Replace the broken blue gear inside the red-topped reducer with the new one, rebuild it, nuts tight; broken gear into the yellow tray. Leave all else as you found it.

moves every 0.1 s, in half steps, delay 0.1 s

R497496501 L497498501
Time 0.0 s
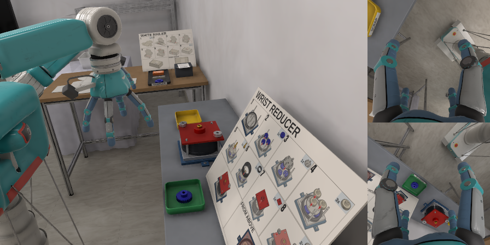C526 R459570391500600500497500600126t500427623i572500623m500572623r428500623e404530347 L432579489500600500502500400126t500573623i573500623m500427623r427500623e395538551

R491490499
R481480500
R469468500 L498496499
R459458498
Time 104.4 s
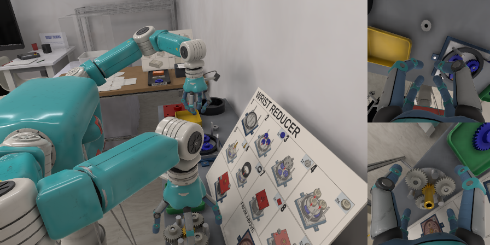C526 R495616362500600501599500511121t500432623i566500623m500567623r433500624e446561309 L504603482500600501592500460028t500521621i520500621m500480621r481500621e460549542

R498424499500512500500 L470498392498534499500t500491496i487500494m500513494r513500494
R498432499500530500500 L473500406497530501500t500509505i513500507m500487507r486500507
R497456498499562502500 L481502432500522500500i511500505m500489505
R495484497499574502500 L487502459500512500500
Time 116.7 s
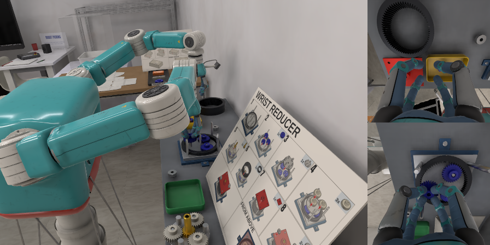C526 R498613456500600500578500437015t500486623i515500622m500515623r486500622e487560385 L507603530500600500577500436031t500522623i522500623m500478623r478500623e445554567

R497522498
R498520499
R498518499
R498512499
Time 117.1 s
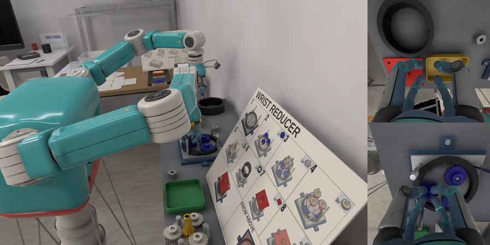C526 R498619456500600500578500437015t500486623i515500622m500515623r486500622e487563385 L507603530500600500577500436031t500522623i522500623m500478623r478500623e445554567

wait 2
R498500499t500504498i495500498m500495497r504500498
Rt500500501i499500500m500499500r501500500
Rt500498500i502500500m500501500r499500500
Rt500497500i503500500m500503500r497500500
Rt500496500i504500500m500504500r496500500
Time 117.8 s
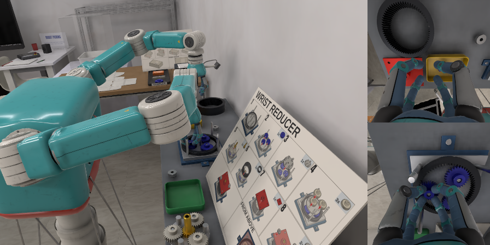C526 R498620456500600501578500437018t500484623i516500623m500516623r485500622e487563385 L507603530500600500577500437031t500522623i522500623m500478623r478500623e445554567

R498496499t500494500i505500500m500505500r494500500
R497480501t500494500
R497464501m500503500r497500501
R500448500r498500501
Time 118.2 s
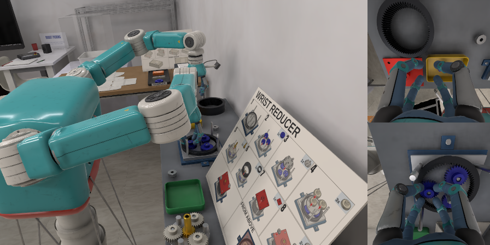C526 R498617456500600500578500437029t500478623i521500623m500520623r480500622e487563385 L507603530500600500577500436031t500522623i522500623m500478623r478500623e445554567

R500438500
R497444501
R498458499
R498478499
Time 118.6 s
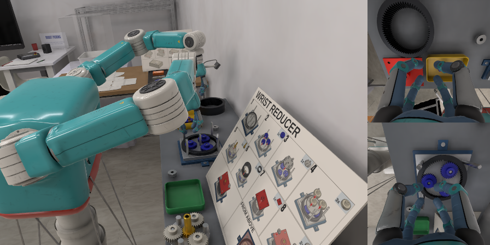C526 R498606456500600500578500437031t500477623i522500623m500522623r478500623e486557385 L507603530500600500577500436031t500522623i522500623m500478623r478500623e445554567

hold
hold
R496494479500494500500t500495500i505500500m500506500r495500500
R496492453500488500500t500487500i514500500m500514500r486500500
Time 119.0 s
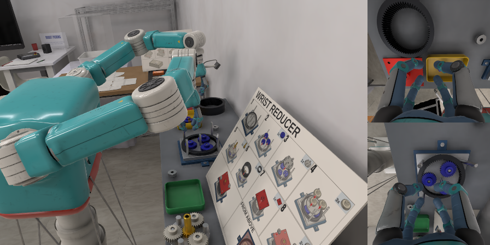C526 R498605456500600500578500438031t500477623i522500623m500522623r478500623e485556385 L507603530500600500577500437031t500522623i522500623m500478623r478500623e445554567

R497494425500484500500t500480500i522500500m500522500r478500500
R496496404500478500500t500475500i526500500m500526500r474500500
R493498393500474500500t500474500i528500500m500528500r472500500
R493498390500474500500t500478500i527500500m500527500r473500500
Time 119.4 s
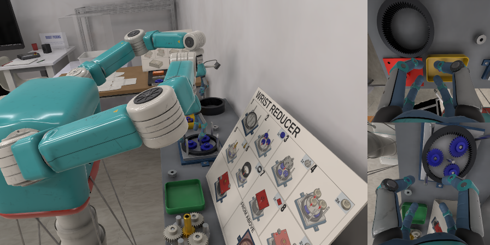C526 R498604438500600501586500449077t500454623i544500623m500545623r456500623e486556370 L507603530500600500577500436031t500522623i522500623m500478623r478500623e445554567

R494498388500474500500t500484500e472504396
R495498389500474500500t500490499e464504398
R494498388500474500500t500495500e456504403
R494500388497474501500
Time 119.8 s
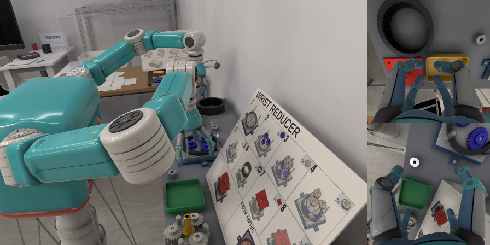C526 R497605414500600501595500467120t500434623i567500623m500567623r433500624e480558347 L507603530500600500577500437031t500522623i522500623m500478623r478500623e445554567

R494500388497474501500
R494500388500472500500
R495500389500472500500
R494500391500474500500
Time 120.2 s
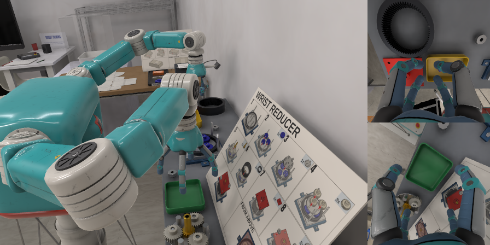C526 R496605386500600500599500490121t500432623i567500623m500567623r433500623e464560322 L507603530500600500577500436031t500522623i522500623m500478623r478500623e445554567

R495500394500476500500
R495500398498476499500
R495498420498480499500
R496498446500486500500
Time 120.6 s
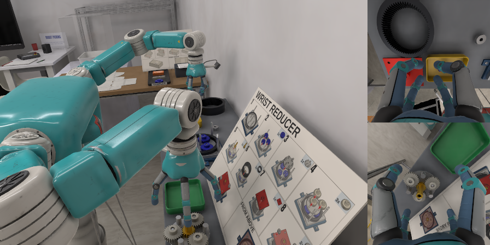C526 R495606367500600500600500505121t500432623i567500623m500567623r433500623e452560313 L507603530500600500577500436031t500522623i522500623m500478623r478500623e445554567

R498498473
R499498490
hold
hold
R499520502e500500500
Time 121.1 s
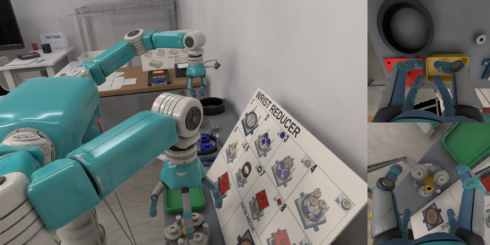C526 R495606362500600501600500510121t500432623i567500623m500567623r433500623e446560309 L507603530500600500577500437031t500522623i522500623m500478623r478500623e445554567

R498544503e500502500
R497554501498502499500e503510499
R497554501
R497552501
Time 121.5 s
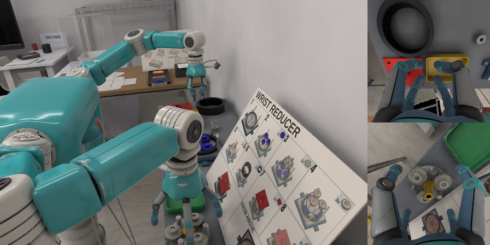C526 R495614362500600500600500509121t500432623i567500623m500567623r433500623e446561309 L507603530500600500577500436031t500522623i522500623m500478623r478500623e445554567

R497544501
R498524499
R498506499
hold
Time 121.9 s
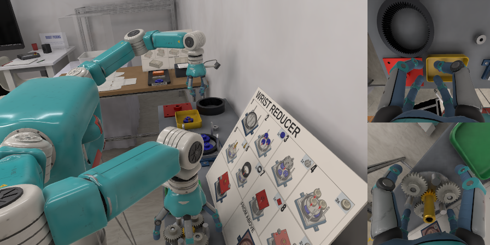C526 R495623362500600500600500509121t500432623i567500623m500567623r433500623e447563309 L507603530500600500577500437031t500522623i522500623m500478623r478500623e445554567

hold
R500500500
R500504500
R500502500
hold
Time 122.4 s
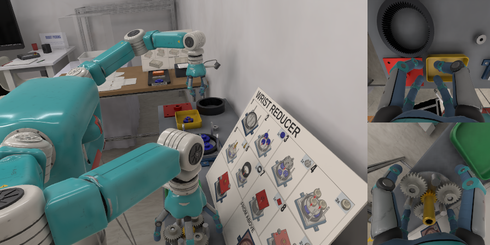C526 R495624362500600500600500509121t500432623i567500623m500567623r433500623e447564309 L507603530500600500577500437031t500522623i522500623m500478623r478500623e445554567

hold
Rt500504500i496500500m500496500r503500500
Rt500512500i488500500m500488500r511500500
Rr511500500
R498498499t500509500i489500500m500489500r510500500
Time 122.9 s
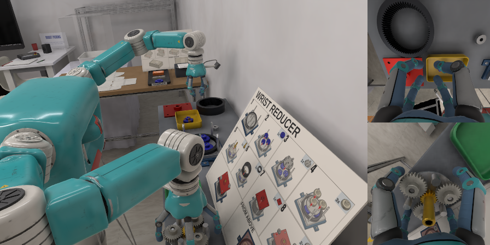C526 R495624362500600500600500509107t500440624i560500623m500560623r439500624e447564309 L507603530500600500577500437031t500522623i522500623m500478623r478500623e445554567

Rt500502500i489500500m500489500r511500500
Rt500492500i489500500m500489500r511500500
Rt500496500i499500500m500498500r501500500
Rt500502500i494500500m500493500r504500500
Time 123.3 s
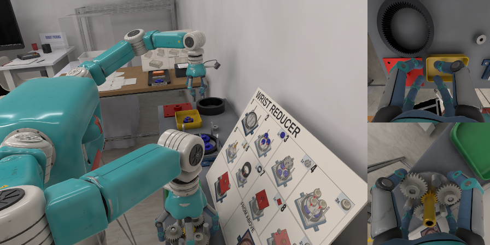C526 R495624362500600500600500509099t500440624i551500623m500552623r449500624e447564309 L507603530500600500577500436031t500522623i522500623m500478623r478500623e445554567

Rt500510501i488500500m500487500r510500500
Rt500509501i487500500m500486500r512500500
hold
hold
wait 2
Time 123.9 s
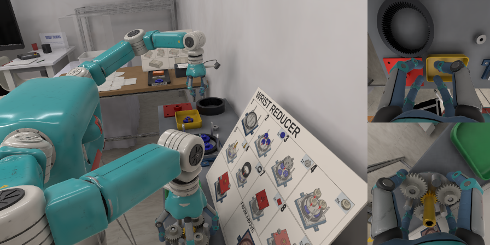C526 R495624362500600500600500509095t500443624i550500623m500551623r449500624e447564309 L507603530500600500577500437031t500522623i522500623m500478623r478500623e445554567

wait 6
Rr511501500
Ri488501500r511501500
Ri488501500r511501500
Ri488501500r511501500
Ri488501500r511501500
Ri488501500r511501500
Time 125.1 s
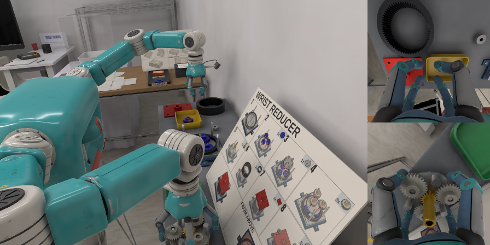C526 R495624362500600500600500509095t500443624i550500624m500551623r449500624e447564309 L507603530500600500577500437031t500522623i522500623m500478623r478500623e445554567

Ri488501500r511501500
Ri488501500r511501500
Ri488501500r511501500
Ri488501499r511501499
Ri488501499r511501499
Ri488501499r511501499
Ri488501500r511501500
Ri488501499r511501500
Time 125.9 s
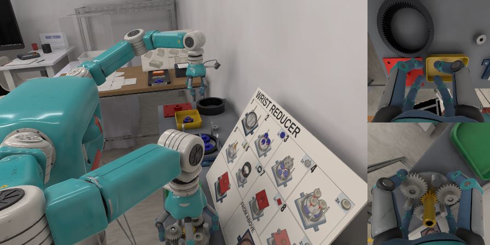C526 R495624362500600500600500509095t500443624i550500624m500551623r450500623e447564309 L507603530500600500577500437031t500522623i522500623m500478623r478500623e445554567

Ri488501499r511501500
Ri488501500r511501500
Ri488502500r511502500
Ri488502500r511502500
Ri488502500r511502500
Ri488502500r511502500
Ri488502500r511502500
Ri488502500r511502500
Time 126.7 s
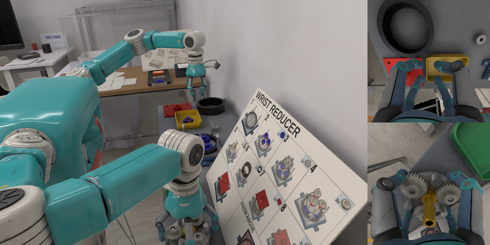C526 R495624362500600500600500509095t500443624i550500624m500551623r450500624e447564309 L507603530500600500577500437031t500522623i522500623m500478623r478500623e445554567

Ri488502500r511502500
Ri488502500r511502500
Ri488502500r511502500
Ri488502500r511502500
Ri488502499r511502500
Ri488502499r511502500
Ri488502499r511502500
Ri488502500r511502500
R498494499i488502500r511502500
R499474502i488502500r511502500
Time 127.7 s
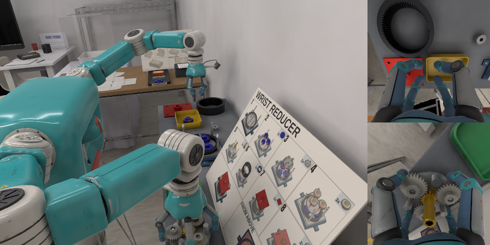C526 R495624362500600500600500509095t500443624i550500624m500551623r450500624e447564309 L507603530500600500577500436031t500522623i522500623m500478623r478500623e445554567

R500452507i488502499r511503499
R501438524i488503499r511503499
R504436547i488503499m500486499r511503499
R507444568i488503499r511503500
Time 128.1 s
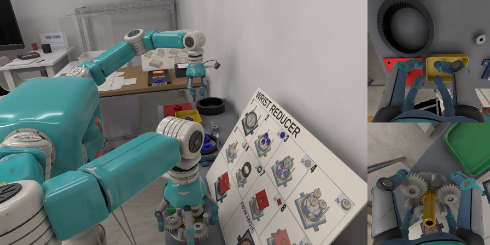C526 R495616364500600500600500509095t500443624i550500624m500551623r449500624e448562310 L507603530500600500577500436031t500522623i522500623m500478623r478500623e445554567

R509454581t500505500i488503499r511503500
R508460587i488503499r511503500e565492551
R508462587i488503500r512503500e562484559
R510462586i489503500r512503500
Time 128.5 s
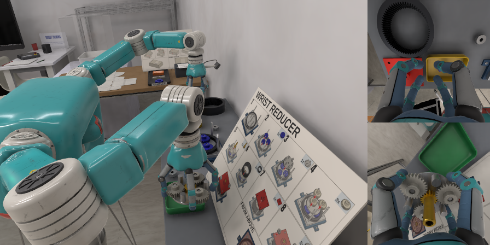C526 R497607381500600500600500509095t500443624i550500623m500551623r449500624e461561319 L507603530500600500577500437031t500522623i522500623m500478623r478500623e445554567

R510460586i489503500r512503500
R508462587502500501500i488503500r511503500
R508466587i488503499r511503500
R508474590i488503499r511503500
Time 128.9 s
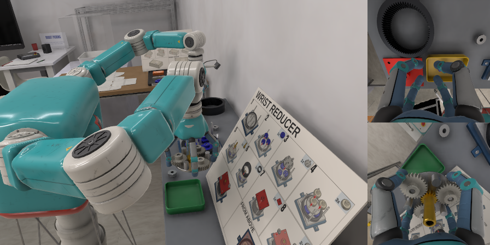C526 R500598402500600500600500509095t500443624i550500624m500551623r450500624e476557338 L507603530500600500577500437031t500522623i522500623m500478623r478500623e445554567

R510480591i488503499r511503500
R509488592i488503500r511503500e531486583
R509494592i488503500r511503500
R509500592i488503500r512503500
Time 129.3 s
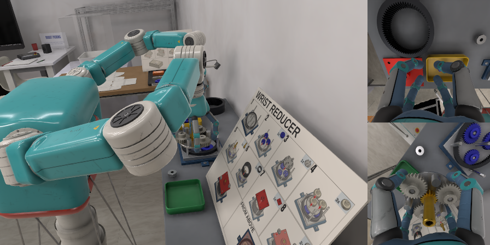C526 R502596419499600500600501509095t500443624i550500623m500551623r449500624e481555352 L507603530500600500577500437031t500522623i522500623m500478623r478500623e445554567

R510504591i488503500r511503500
R510506591i488503499r511503500
R509506592i488503499r511503500
R508512590i488503499r511503500
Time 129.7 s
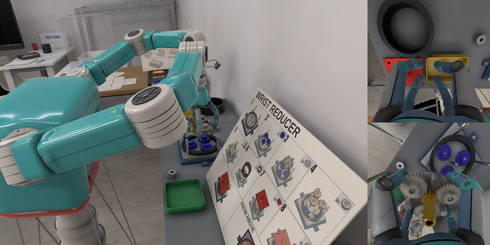C526 R505597439499600500600501509095t500443624i550500624m500551623r449500624e486556371 L507603530500600500577500437031t500522623i522500623m500478623r478500623e445554567

R507518580i488503500r512503500
R505528553i488503500r512503500
R500534526i488503500r512503500
R499522509i488503499r511503499
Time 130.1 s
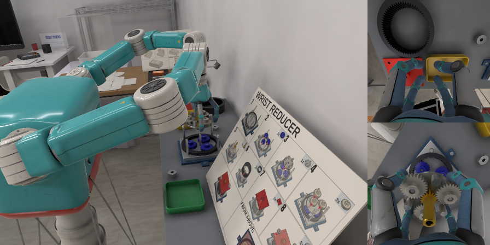C526 R507602456500600500600500509095t500443624i550500624m500551623r450500624e486558388 L507603530500600500577500437031t500522623i522500623m500478623r478500623e445554567

Ri488503499r511503499
Ri488503499r511503499
Ri488503500r511503500
Ri488503500r511503500
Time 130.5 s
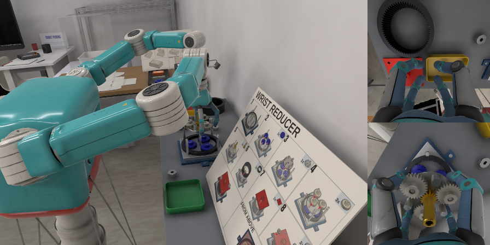C526 R507605457500600500600500509095t500443624i550500624m500551623r449500624e486560389 L507603530500600500577500436031t500522623i522500623m500478623r478500623e445554567

Ri488503500r511503500
Ri488503499r511503500
Ri488503499r511503500
Ri488503499r511503500
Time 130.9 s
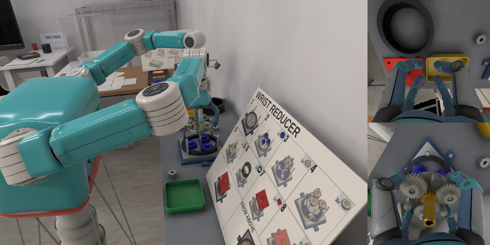C526 R507605457500600500600500509095t500443624i550500624m500551623r449500624e486560389 L507603530500600500577500437031t500522623i522500623m500478623r478500623e445554567

Ri489503500r512503500
Ri489503500r512503500
Rt500505501i489503500r512503500
Ri488503499r511503499
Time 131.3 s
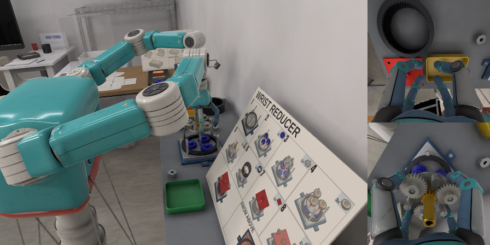C526 R507605457500600500600500509095t500443624i550500624m500551623r449500624e486560389 L507603530500600500577500437031t500522623i522500623m500478623r478500623e445554567

Ri488503499r511503499
Ri488503499r511503499
Ri488503500r511503500
Ri488503500r511503500
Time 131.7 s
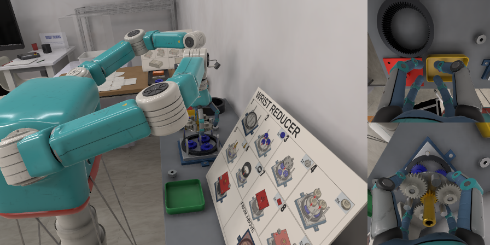C526 R507605457500600500600500509095t500442624i550500624m500551623r449500624e486560389 L507603530500600500577500436031t500522623i522500623m500478623r478500623e445554567

Ri488503500r511503500
Ri488503500r511503500
Ri488503499r511503500
R497502498i488503499r511503500
R496510500i488503499r511503500
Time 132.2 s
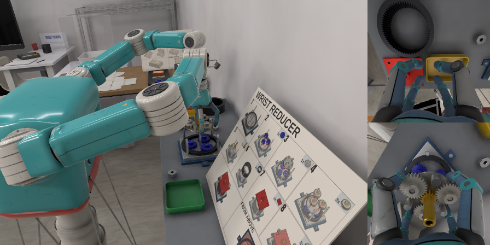C526 R507605457500600500600500509095t500442624i550500624m500551623r449500624e486560389 L507603530500600500577500436031t500522623i522500623m500478623r478500623e445554567

R497516501i489503499r512503499
R497516501i489503499r512503499
R497510501i489503500r512503500
Ri489503500r511503500
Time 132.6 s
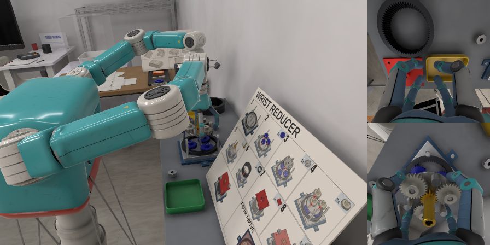C526 R507609457500600500600500509095t500442624i550500623m500551623r449500624e487562388 L507603530500600500577500436031t500522623i522500623m500478623r478500623e445554567

Ri489503500r511503500
Ri489503500r512503500
Ri489503499r512503499
Ri489503499r512503499
Ri489503499r512503499
R498506499i489503500r512503500
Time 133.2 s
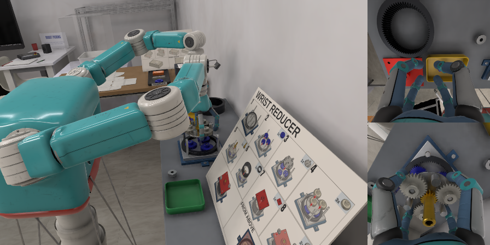C526 R507610457500600500600500509095t500442624i550500624m500551623r449500623e487562388 L507603530500600500577500436031t500522623i522500623m500478623r478500623e445554567

R498520499i489503500r512503500
R498528499i489503500m499486500r512503500
R497528501i488503499m499486499r511503500
R496524500498500499500i488503500r511503500
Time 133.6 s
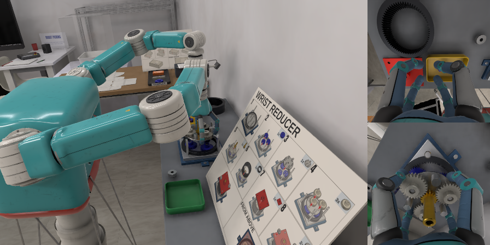C526 R507615457500600500600500509095t500442624i550500624m500551623r449500624e487566388 L507603530500600500577500436031t500522623i522500623m500478623r478500623e445554567

R497518501i488503499m499486499r511503499
R497508501i489503499m499486499r512503499
Ri489503499m499486499r512503499
Ri489503500m499486500r512503500
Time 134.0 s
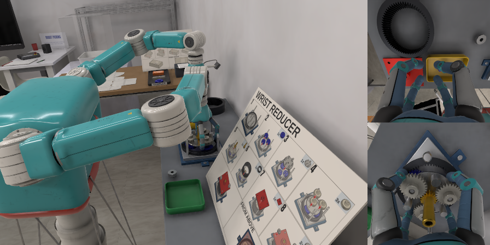C526 R507619457500600500600500509095t500442624i550500623m500551623r449500623e488567388 L507603530500600500577500436031t500522623i522500623m500478623r478500623e445554567

Ri489503500m499486500r512503500
Ri489503500m499486500r512503500
Ri489503499m499485499r512503500
Ri489503499m499485499r512503500
Rt500504501i490503500m499487500r510503500 Lt500503500i503500500m500497500r497500500
Rt500502500i496501500m500495500r504501500 L501498503500506500500t500512500i512500500m500489500r489500500
Rt500499500i501500500m500501500r499500500 L505502508500512500500t500520500i520500500m500481500r481500500
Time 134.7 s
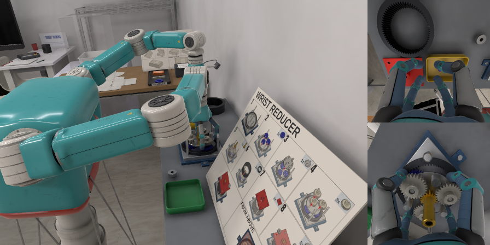C526 R507619457500600500600500509095t500442624i550500623m500551623r449500623e488567388 L507603530500600500577500436034t500523623i523500623m500477623r477500623e445554567

Rt500498500i502500500m500502500r498500500 L508504510500514500500t500525500i525500500m500475500r475500500
Rt500497500i503500500m500503500r497500500 L508504510500516500500t500526500i528500500m500472500r472500500
Rt500496500i504500500m500504500r496500500 L512504512501520498500t500527500i529500500m500471500r471500500
R498496499t500492499i512500500m500511500r489500500 L514506516501524498500t500527498i529500498m500471498r471500498
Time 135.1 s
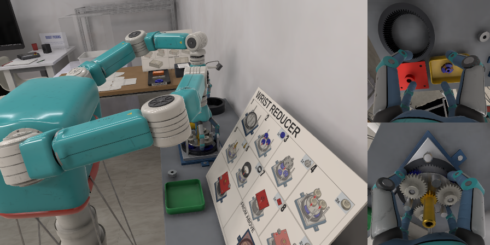C526 R506619457500600500600500509101t500440624i553500623m500554623r447500623e488567388 L510604532500600500569500428090t500553623i551500624m500449624r449500624e446555567

R498478499t500492499i514500500m500512500r487500500 L517510518500528500500t500526493i528500492m500472492r472500492
R498456499t500495500m500510500 L519510519500532500500
R500438500t500499500 L519510519500532500500
R498428499 L518510520500530500500t500504498
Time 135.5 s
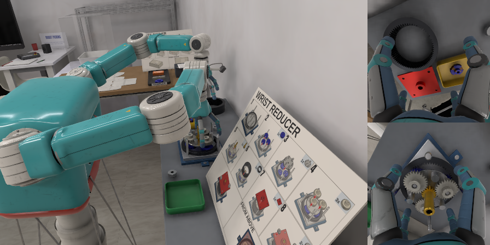C526 R506613457500600500600500509121t500432623i566500623m500566623r434500624e487565388 L514607536500600500551500414126t500581618i581500618m500419618r419500618e447557566

R497422498 L518510520500530500500r498500499
R495422492 L518510520500530500500r499500500
R482436468 L517510518500530500500e511504490
R468456438e497472432 L516508517501528498500
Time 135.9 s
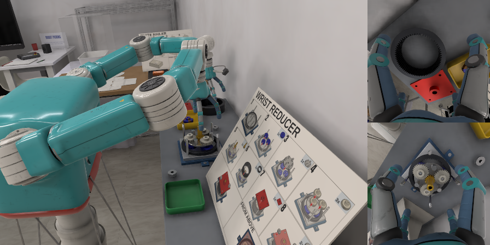C526 R505596454500600500600500509121t500433623i567500623m500567623r433500624e485555386 L519610541499600500528500404126t500584616i584500616m500417616r416500616e450560565

R455476413 L514504511501522498500
R448490405 L510502511500516500500
R448506402 L508502510500514500500
R446514401 L506502509501512498500
